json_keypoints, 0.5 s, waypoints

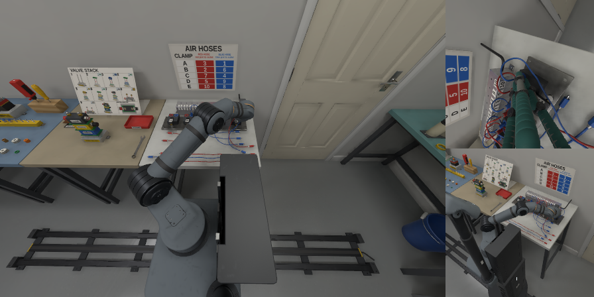R -158 -681 918, 0 -74 -68, -87 34 -37, 15. Base. Head -89 52. Camera -59 94 1547, 1 -62 -79, -100 -1 0
{"arm": {"points": [-158.1, -592.3, 999.3, -143.5, -686.7, 924.5, -173.5, -675.0, 911.9]}, "base": [0.0, 0.0, 0.000], "head": [-1.560, 0.908]}

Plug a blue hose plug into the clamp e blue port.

{"arm": {"points": [-158.7, -592.8, 999.7, -137.9, -690.1, 928.2, -181.0, -673.3, 910.0]}, "base": [0.2, 0.1, 0.000], "head": [-1.559, 0.908]}
